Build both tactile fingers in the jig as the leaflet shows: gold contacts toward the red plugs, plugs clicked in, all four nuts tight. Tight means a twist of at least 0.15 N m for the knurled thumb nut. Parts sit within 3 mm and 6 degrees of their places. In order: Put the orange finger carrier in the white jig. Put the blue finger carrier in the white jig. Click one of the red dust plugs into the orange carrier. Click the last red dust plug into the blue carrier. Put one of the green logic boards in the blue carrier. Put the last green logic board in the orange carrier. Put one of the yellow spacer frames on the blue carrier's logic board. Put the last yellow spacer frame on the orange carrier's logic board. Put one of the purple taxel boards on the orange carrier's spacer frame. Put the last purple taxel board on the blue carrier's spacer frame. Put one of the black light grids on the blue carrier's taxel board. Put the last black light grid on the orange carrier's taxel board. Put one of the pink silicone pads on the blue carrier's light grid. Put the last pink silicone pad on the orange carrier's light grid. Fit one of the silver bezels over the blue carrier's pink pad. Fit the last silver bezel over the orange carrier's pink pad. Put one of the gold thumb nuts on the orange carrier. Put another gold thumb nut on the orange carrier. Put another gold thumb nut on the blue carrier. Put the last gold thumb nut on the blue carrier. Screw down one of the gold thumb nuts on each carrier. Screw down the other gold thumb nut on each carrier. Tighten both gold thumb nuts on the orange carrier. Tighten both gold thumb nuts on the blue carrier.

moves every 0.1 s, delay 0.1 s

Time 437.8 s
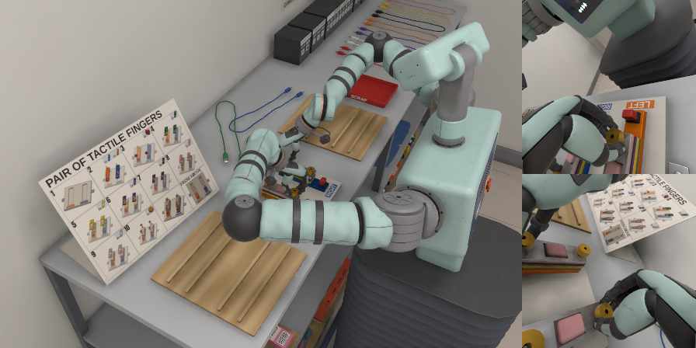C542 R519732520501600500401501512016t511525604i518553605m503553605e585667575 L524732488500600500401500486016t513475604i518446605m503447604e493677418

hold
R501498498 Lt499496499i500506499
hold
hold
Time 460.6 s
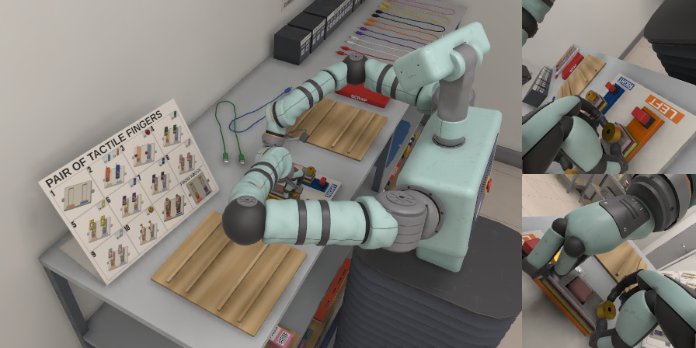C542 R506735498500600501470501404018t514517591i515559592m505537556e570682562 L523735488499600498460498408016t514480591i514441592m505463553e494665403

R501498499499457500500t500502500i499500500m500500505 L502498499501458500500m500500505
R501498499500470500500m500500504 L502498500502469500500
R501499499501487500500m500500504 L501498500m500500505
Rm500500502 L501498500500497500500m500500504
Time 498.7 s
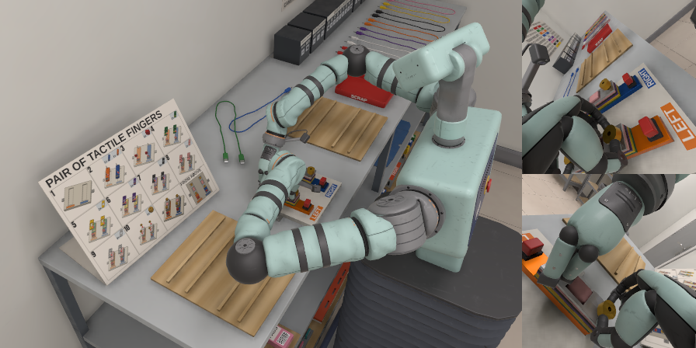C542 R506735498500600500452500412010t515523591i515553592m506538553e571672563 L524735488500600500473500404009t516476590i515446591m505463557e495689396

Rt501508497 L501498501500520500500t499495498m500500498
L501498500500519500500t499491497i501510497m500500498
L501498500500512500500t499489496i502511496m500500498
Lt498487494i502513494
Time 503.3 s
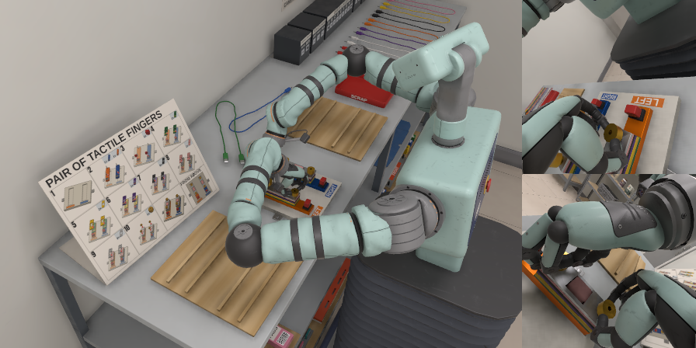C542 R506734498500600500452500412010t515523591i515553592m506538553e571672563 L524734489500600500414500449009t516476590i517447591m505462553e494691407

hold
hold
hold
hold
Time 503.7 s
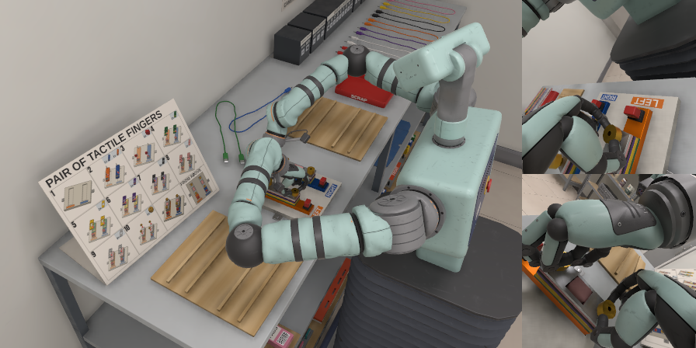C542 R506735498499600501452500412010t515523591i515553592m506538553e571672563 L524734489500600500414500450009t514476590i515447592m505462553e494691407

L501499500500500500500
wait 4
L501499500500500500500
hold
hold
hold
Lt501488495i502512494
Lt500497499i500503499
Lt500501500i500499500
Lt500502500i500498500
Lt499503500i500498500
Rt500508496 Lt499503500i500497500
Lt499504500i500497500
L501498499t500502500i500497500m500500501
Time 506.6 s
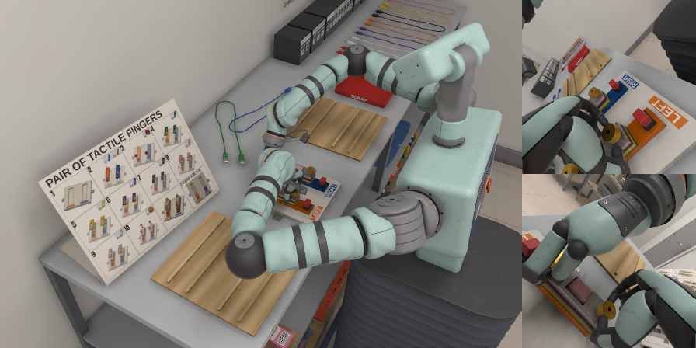C542 R506734498500600501457501410013t515521591i515555592m506538553e570675562 L524735488499600499470499405021t514484591i514437592m505463562e495687396

R501499500500459500500t499493499i499507499m500499502 L501489500501473500500
R501498500500461500500t498493499i499507499m500499505 L502482502
R501490499500476500500t499496500 L508478512
R503481501500491500500t499500500i499502500m500500505 L516478525
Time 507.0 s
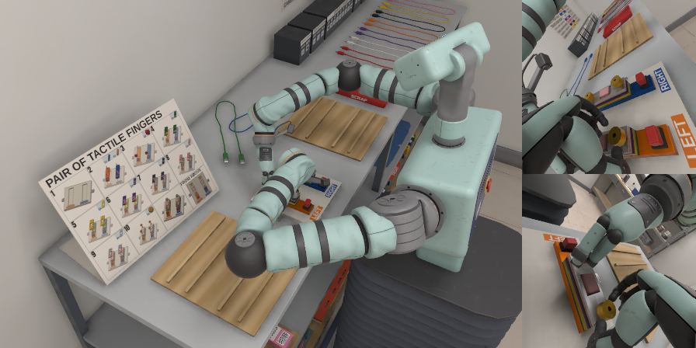C542 R506734498500600500510500401022t514515590i514561591m506537556e564681554 L524730489500600500503500400021t514484591i514437592m505463562e494684400

R510477513t500502500m500500505e506495510 L522485536
R516478526 L524496540
R521486536 L522508538
R523496540 L518517531
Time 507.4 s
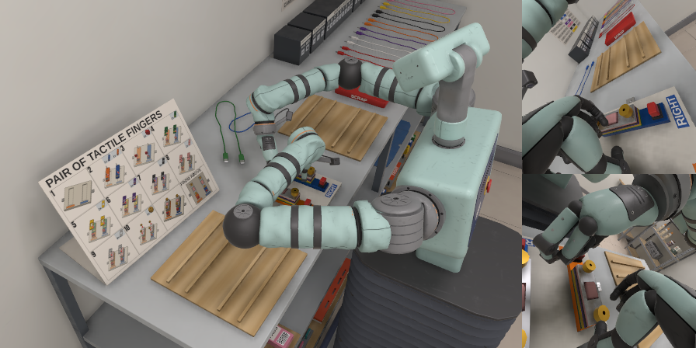C542 R510725505499600500514500401022t513516591i514563591m506537561e570678562 L533726504500600499502499400021t514484591i514437592m505463562e494684421

R522508537 L511520517
R518517529m500499501 L504518504
R511520516 L501511499
R504518505
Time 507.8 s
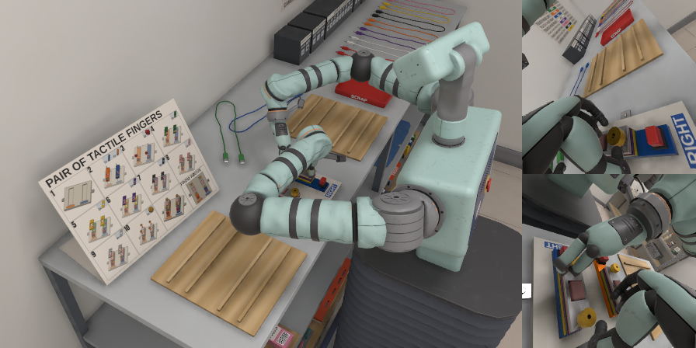C542 R519730520500600500514500401021t513516591i514563591m506537562e579682571 L537734511500600499502499400021t514484591i514437592m505463562e496690426

R501511500
hold
L501499499
hold
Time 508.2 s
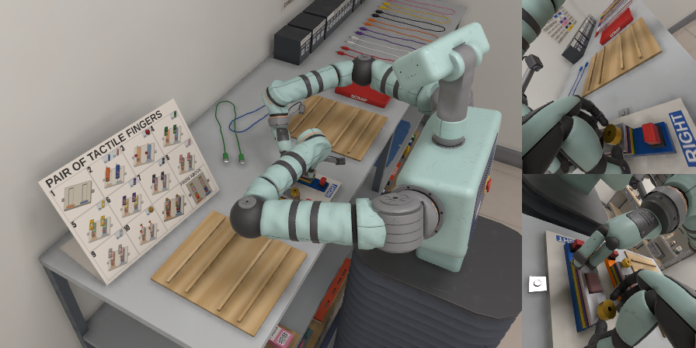C542 R519735520500600500514500401021t513516590i514563591m506536563e579684571 L537735511500600500502500400021t514484591i514437592m505463562e496690426

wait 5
Rt501506500i501495500 Lt500494500i500506500
Rt501511500i501489500 Lt501489500i501512500
Rt501508500i501495500 Lt500496500i500503499
R500498499t500503499i500497499m500500499 Lt501493497i501506496m500500498
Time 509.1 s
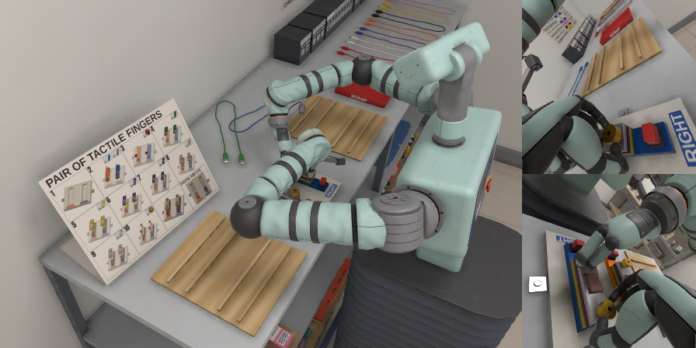C542 R519735520500600500514500401011t514522591i514555591m506536563e579684571 L536735511500600499502499400011t514477591i514445592m505463562e496691426

Rt500508496i501495496m500500497 L501498499501499500500t500504499i501503499m500500501
Rt501514493i502488493 Lt500497498i501509497m500500499
Rt501515493m500500497 Lt501491496i502513495m500500497
Rt503517492i503485493m500500497 Lt502486495i503514493m500500497
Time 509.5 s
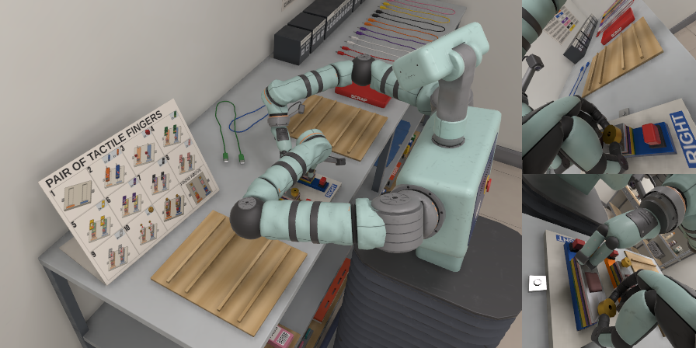C542 R519735520500600500514500401009t514524590i515554590m506536560e579684571 L536735511500600500503500400010t514478590i515448590m505463561e496691425

Rt502516493i502486494 Lt501490497i502509496m500500497
Rt503517492i503485493m500500497 Lt501489495i501513494m500500497
Rt503518491 Lt502487494i499515492
R502499498500503500500m500500497 L501499499500503501500t502488495i502514493m500500497
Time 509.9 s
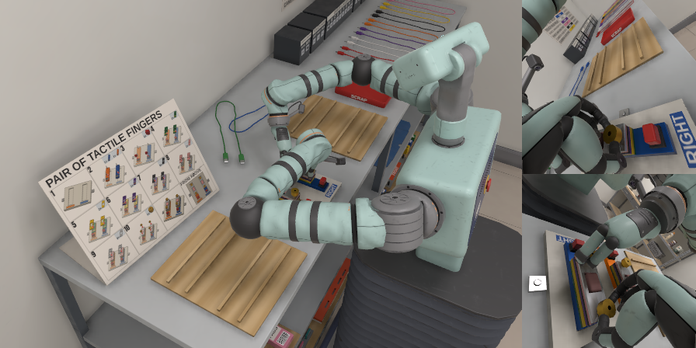C542 R519734520500600500514500401008t513524591i518553591m506536556e579684571 L536734511500600500503500400009t514477590i515447591m505463557e496691425

R502499499500519500500e511496509 L501499499500519500500t501488494i503515492
R502499499500535500500 L502499499499536500500t501486493i502517490m500500498e499501494
R503499499500542500500m500501498 L503500499500543500500t502484492i500519489m500500498
R503499499500544500500 L502500500500544500500
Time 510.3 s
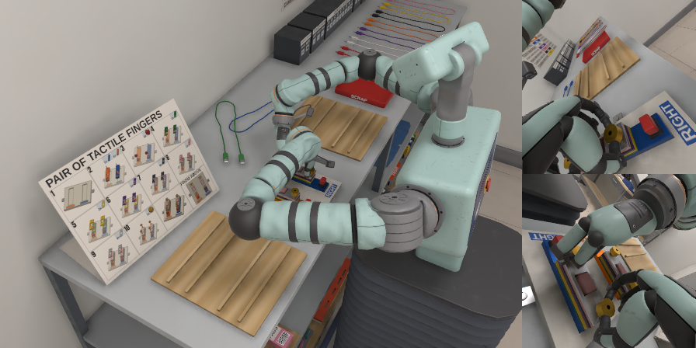C542 R518734521500600501470501405007t512525591i520553591m506537554e587681576 L537734511500600499459499409009t514477591i516447592m505463554e495690424

R503499498500545500500t506518490 L502499500500544500500m500499498
R503499497500542501500 L502499499501542500500i503518489
R503499497499525501500 L501499499501526500500
R503499496499508500500t507518491 L501499498500509500500
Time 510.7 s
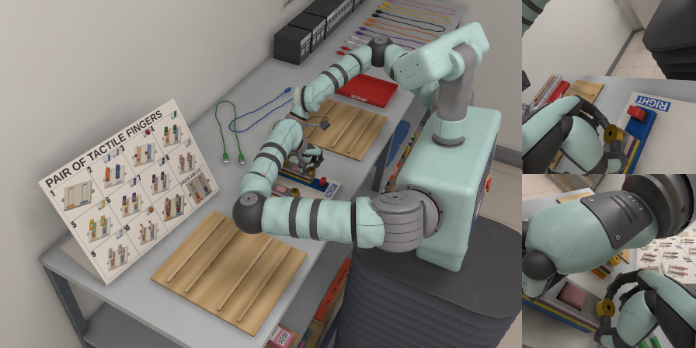C542 R519734521500600501424500434008t511525590i520553591m506537553e592673579 L537734512500600500417500444009t517477591i515448592m505462553e497692430

hold
Rt508517490i498485491 Lt499486493i503516491
R501498498 Lt499485492i503516490
hold
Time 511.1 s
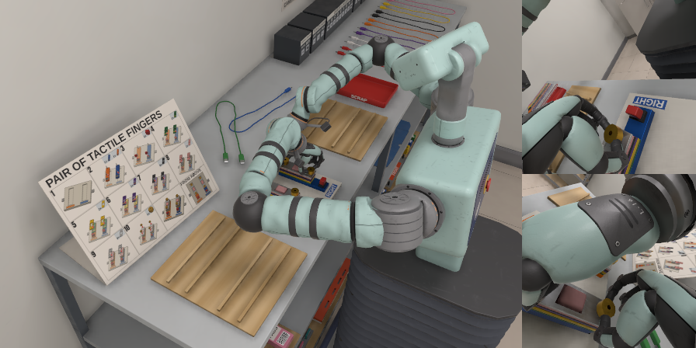C542 R519734521500600500424500435009t514524591i514554591m506537553e592672579 L537734512500600500417500445010t516477591i516448592m505462553e497692431

Ri503486492
Li502517489
hold
hold
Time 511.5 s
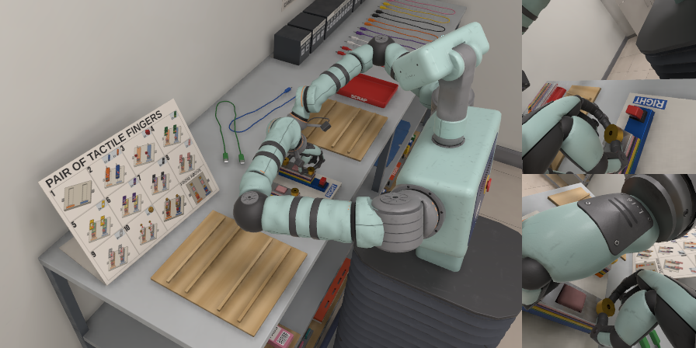C542 R519734521500600500424500435009t516524591i515554591m506537553e592672579 L537734511500600500416500445010t516477591i515448592m505462553e497692431

hold
hold
Rt504517492 Lt500485493i503516490
R501499497500503500500t502509496i501493497 L500500498501503500500t500493497i501508496
R502499495499506500500t500499500i500499500 L500500498501505500500t500501500i500501500
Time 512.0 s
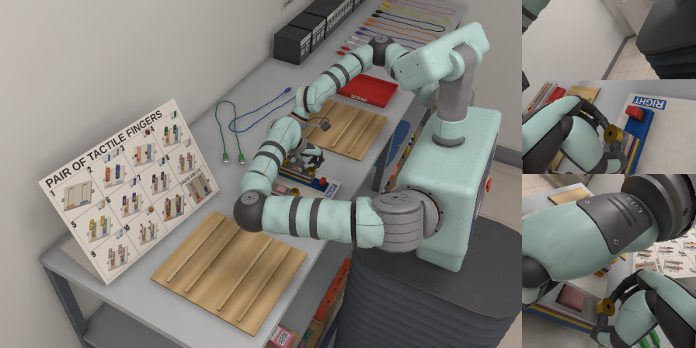C542 R519734521500600500423500436009t516524591i515554591m506537553e592672579 L537734511500600500416500446009t516477591i515448592m505462553e497692431

R502499496499505500500i500501500 L501500498500504500500i500499500
R502499497500500500500t501498500i500502500 L501500498500500500500t500502500i500498500
R501499498501482500500t500498500i500503500 L500499498500482501500t500503500i500498500
R501499498501463500500t500496501i500504500 L499499498500462501500t500504500i500497500
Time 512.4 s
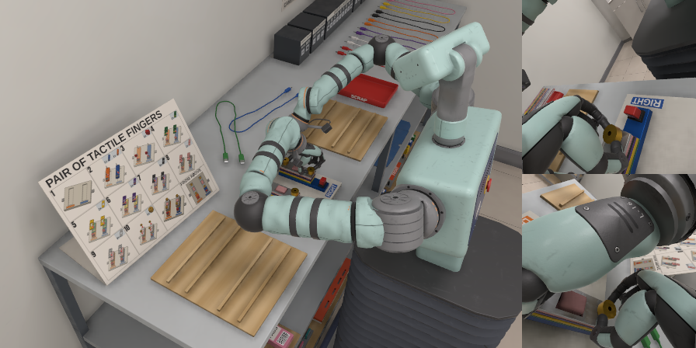C542 R519734521500600500423500436011t516522591i515555591m506537553e592673579 L537735511500600500416500445012t516478591i515445592m505462553e497692430

R500499498500455500500t499496500 L498499498500454500500t499503500i499497500
R500499498500452500500 L499498498501453499500t500501500i500497500e496491487
R500499498500452500500t500500499 L500498498501453500500t499500500i499497500m500500502
R501498499499456500500t500501499m500499504 L501498498501456500500t499499500m500501505
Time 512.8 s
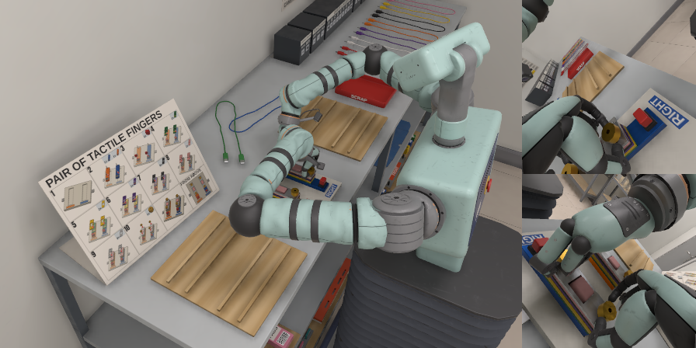C542 R519735520500600501481501402017t515518591i515559591m506537553e584682574 L536735511500600499470499405017t515482591i514442592m505462553e495687424

R501498499500472500500t499501500m500499506 L501497499502472500500i500499500m500502506
Rt499501500m500499506 Lm500501506
Rm500500504 Lm500500505
hold
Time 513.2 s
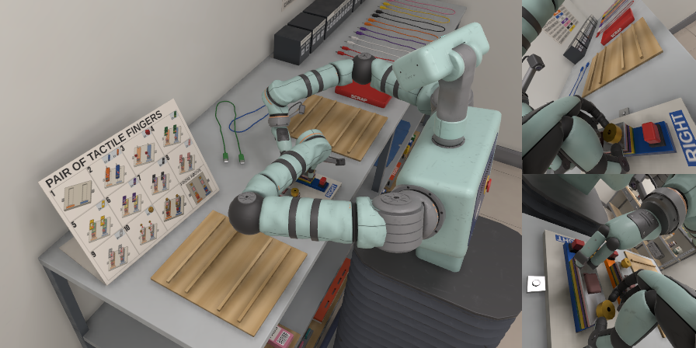C542 R519734520499600500514500401016t514519591i515559591m506536559e579683571 L536735510500600501503501400016t514481591i514440592m505464559e495687426

Rt500501500i500497500m500501503 Lt500497500i500503500m500499502
Ri500495500 Lt500495500i500505500m500500501
L502499500i500505500m500500501
R501498500i500495500 L502499500499500500500i500505500
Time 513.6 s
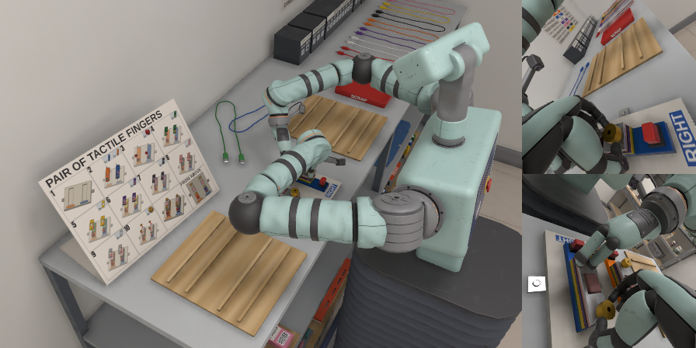C542 R519735520500600500514500401014t514519591i515556592m506537562e579683571 L536735510500600500502500400012t514478591i514444592m505463562e495687426

Rt500502499i500499499 L501498499t500501499i500502499
Rt500508497i501494497m500500499 Lt500496497i501506497m500500498
Rt501514495i502489494m500500497 Lt501490495i502510494m500500497
Rt501518492i503484491 Lt501488495i502512494
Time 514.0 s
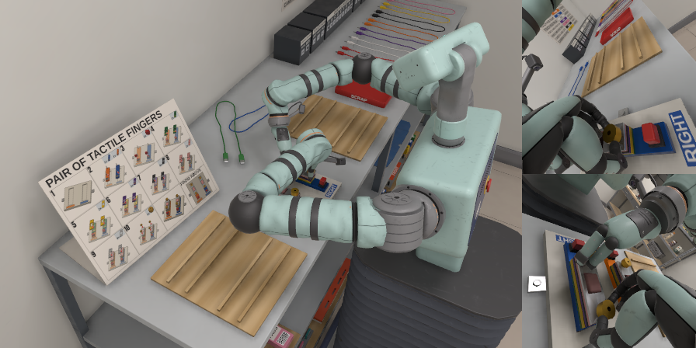C542 R519735520500600500514500401010t514522590i515553591m506537561e579683571 L536735511500600499503499400009t514477590i515446591m505464561e495687426

R502498499500503500500t502517493m500500497 L501498499501503500500t502488495i503513493m500500497
R502498499500518500500t502518492i503483491m500500497 L502498500500519500500t502491497i502510496m500500497
R502499499500535500500i502483490 L502499500500535500500t501493497i501509496e499501494
R502499499500543500500t503518491m500500497 L502499500500542500500t501492497i500510496m500500497
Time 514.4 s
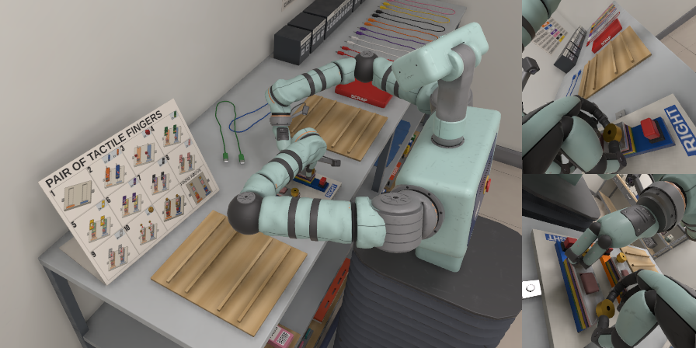C542 R519734520500600501487501401010t514523591i516553591m506537557e584682575 L536735511500600499475499403009t514476590i515446592m505463557e495687424

R502499499500544500500 L502499500500544500500t502490496i502511495
R502499499500544500500e516476510 L502498500501544500500t502488495i503513493m500500498e505511514
R502499498499542501500m500500498 L502498500501542500500t502486494i503514492m500500498
R503499497499526501500 L502498499501526500500t501484493i502516491
